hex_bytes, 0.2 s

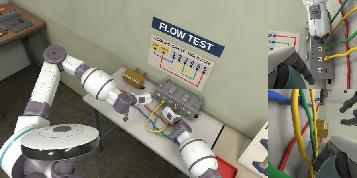R 333 1034 777, 50 46 73, -79 -9 60, 0, tips 22 44 153, 25 72 156, 9 56 79. L 126 956 808, 4 63 78, -98 16 -8, 12, tips 21 -35 153, 23 -81 155, 8 -54 93. Base. Camera 1080, 5 74 67, 100 -7 0

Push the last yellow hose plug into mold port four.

8007FE80B800800800FFF800800800800800800800800800800800800800800800E60800800800800800800800800800800800800
